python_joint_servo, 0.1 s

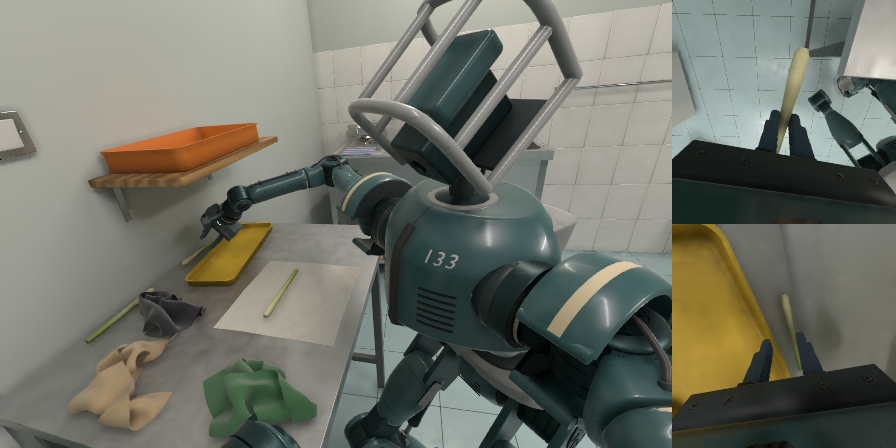R joints 72 103 -77 101 57 -51 -36, 418 -661 898, 56 -47 -69, 52 -45 73, 33. L joints 85 53 -72 114 94 -105 12, 408 219 905, 0 0 -100, -76 -65 0, 15. Torso joints 271. Base. Camera 382 339 1330, -34 -84 -42, -90 42 -10
right.servo_j([1.261, 1.795, -1.343, 1.764, 1.002, -0.897, -0.634])
right.gripper.move(0.033)
left.servo_j([1.491, 0.922, -1.249, 1.996, 1.634, -1.825, 0.207])
left.gripper.move(0.015)
torso.move(0.271)
base.move(0.000, 0.000, 0.000)

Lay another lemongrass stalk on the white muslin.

right.servo_j([1.252, 1.754, -1.325, 1.639, 1.073, -0.872, -0.742])
left.gripper.move(0.010)
